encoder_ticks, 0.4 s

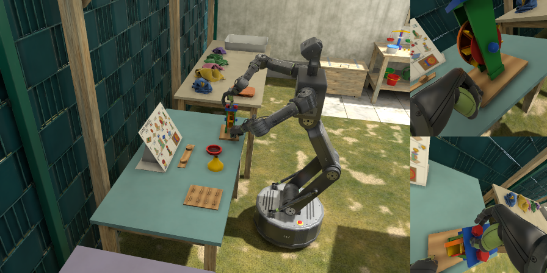R joints 99 12 -105 90 64 -90 113, 535 -34 225, 0 0 -100, 84 -54 0, 36, tips 15 21 125, 24 72 125, 6 73 125, -10 40 62, -22 40 56. L joints 64 36 -107 105 8 -43 102, 452 37 28, 4 -32 -95, -97 23 -12, 0, tips 21 -44 80, 17 -50 125, 6 -44 75, -10 -40 66, -22 -38 60. Torso joints 467. Base. Camera 208 2113 1282, 19 -83 -52, -97 -23 2
3169,2180,848,3071,2777,1024,3335,36,15,21,125,24,72,125,6,73,125,-10,40,62,-22,40,56,2778,2460,829,3243,2135,1564,3211,0,21,-44,80,17,-50,125,6,-44,75,-10,-40,66,-22,-38,60,467,0,0,2048

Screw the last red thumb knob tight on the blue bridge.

3184,2344,828,3185,2739,1372,2866,36,15,22,125,24,72,125,6,73,125,-10,40,65,-22,40,59,2770,2455,823,3226,2137,1568,3210,0,21,-44,80,15,-63,127,6,-44,74,-10,-40,67,-22,-38,60,466,0,0,2048
